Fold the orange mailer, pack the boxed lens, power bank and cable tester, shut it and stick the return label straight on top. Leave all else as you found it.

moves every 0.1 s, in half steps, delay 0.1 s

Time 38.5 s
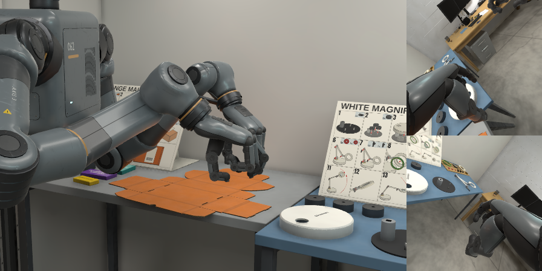C511 R520572513515599499598485491018t517523608i526570609m506544575r487540567e430549446 L527581585498600500424499565048t516498624i528409625m506456575r487460567e441585625

B511500500
B502500504
B499500511
B499500522
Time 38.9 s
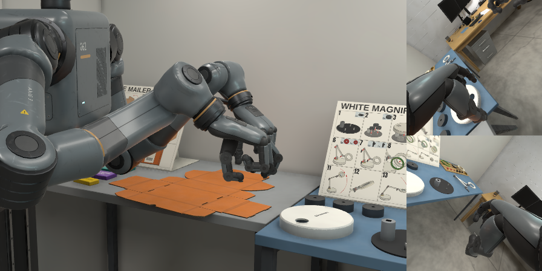C511 R524571513516599499598484492018t517523608i526570609m506544575r487540567e437550445 L531581585498600500424499565048t516498624i528409625m506456575r487460567e448585625

L503502503 B500500532
R506502503 B500500541
R503500503500498500500 B500500548
L497498503 B500500554
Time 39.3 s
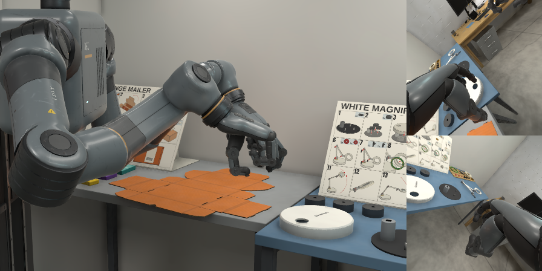C511 R529571525516599500599484502018t517523608i526570609m506544575r487540567e447550448 L528581598498600500418499557048t516498624i528409625m506456575r487460567e442585628

R496498501 B500500561
B500500566
B500500572
R503500503 B500500575
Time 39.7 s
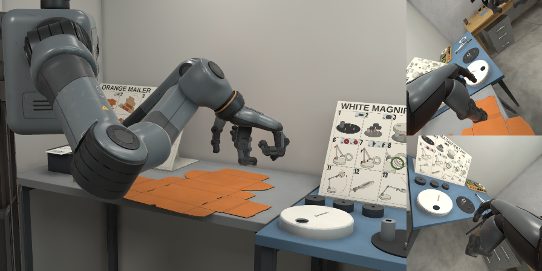C511 R533571548516599504596484522018t517523608i526570609m506544575r487540567e468550457 L519580620498600499408499540048t516498624i528409625m506456575r487460567e430585633

B500500579
L499500501 B500500581
B500500581
L499500501500498500500 B500500581
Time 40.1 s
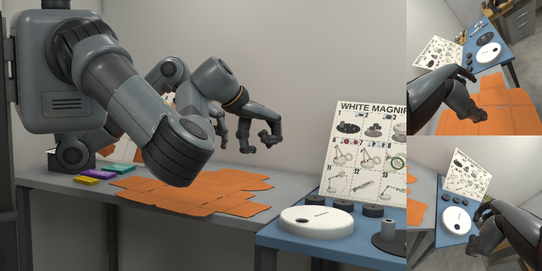C511 R534571578514599507588484544018t517523608i526570609m506544575r487540567e492550473 L503581645499600499401499517048t516498624i528409625m506456575r487460567e413585635

B500500578
B500500576
L500498497 B500500572
R499500499 B500500567
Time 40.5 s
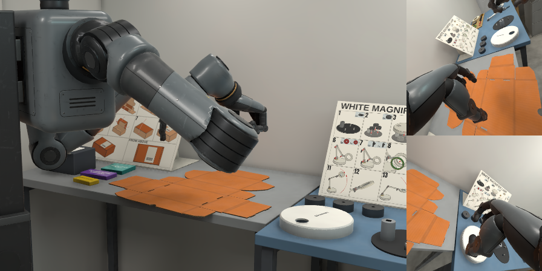C511 R527571607512599510576484564018t517523608i526570609m506544575r487540567e511550496 L481581664499600498400499493048t516498624i528409625m506456575r487460567e396585634

B500500561
B500500553
B500500546
R501500499 L501500499 B500500538
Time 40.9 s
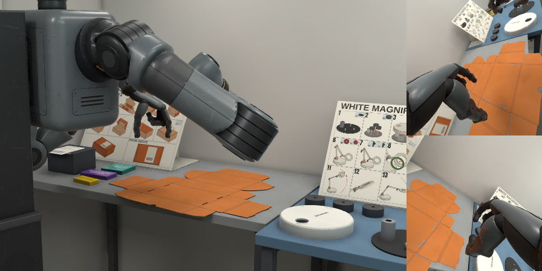C511 R517571628510599512563484576018t517523608i526570609m506544575r487540567e522550516 L462580675499600498403499475048t516498624i528409625m506456575r487460567e383585630

B500500529
L501500499500502500500 B500500520
R500500497 B500500511
R502500496 L501500499
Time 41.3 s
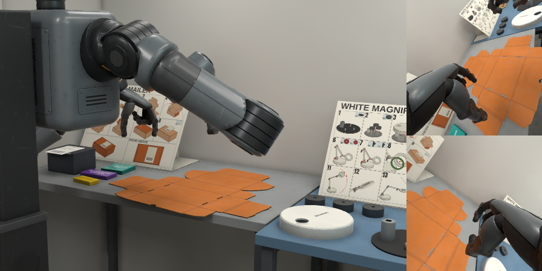C511 R512571636509599513556484581018t517523608i526570609m506544575r487540567e526550527 L453581679500600498405499468048t516498624i528409625m506456575r487460567e377585627

hold
hold
hold
hold
R485516498503500497500 L517510498500516500500e490496519
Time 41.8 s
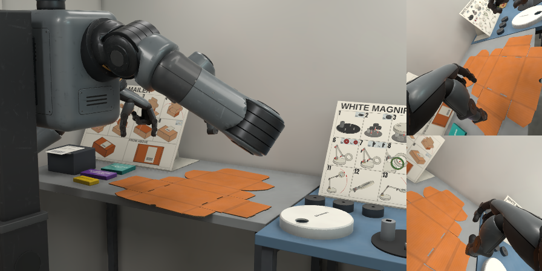C511 R512571636509599513556484581018t517523608i526570609m506544575r487540567e526549527 L453581679499600498405499467048t516498624i528409625m506456575r487460567e377585627

R468532494504498496500e476532492 L536522495500532500500e485490540
R448550490509498495500e465542485 L548528494500540500500e496488544
R435564488510498493500 L554530494500544497500e515490538
R430570488512496492500 L557532494500548497500
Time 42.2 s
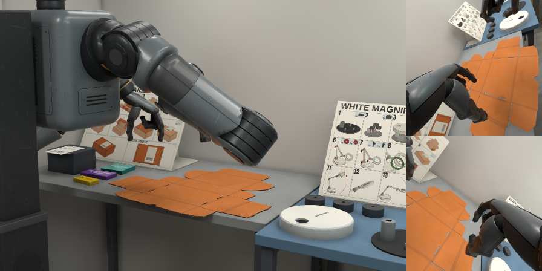C511 R505578635512598517555479581018t517523608i526570609m506544575r487540567e522555525 L460584678499600499401499487048t516498624i528409625m506456575r487460567e375583634

R428572486512496492500 L558534493499548499500
R427572488512496492500 L558534493500548497500
R427570488513496491500e458532486 L557532494501548499500
R430568488512496492500e462526491 L555532496501548499500
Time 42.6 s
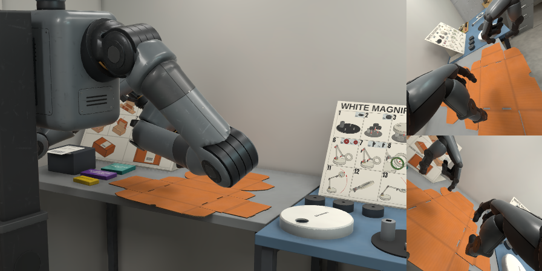C511 R490593632517595526552469580018t517523608i526570609m506544575r487540567e512564521 L473592676500600499403501524048t516498624i528409625m506456575r487460567e382580642

R435564488510498493500e464526492 L557530494500546497500
R451548490509498495500 L547526495500538497500
R469532493506498497500 L534520496499530499500
R485516498 L517510498500516500500
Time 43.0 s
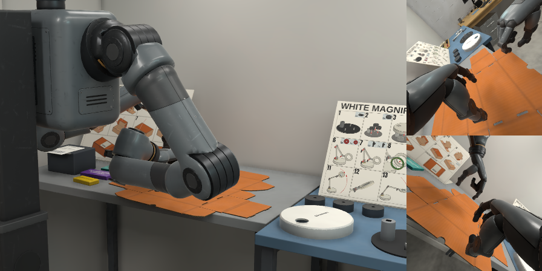C511 R476606630522591534549459577018t517523608i526570609m506544575r487540567e504570520 L485598675501600499417501556048t516498624i528409625m506456575r487460567e392574650

hold
hold
hold
L500500500
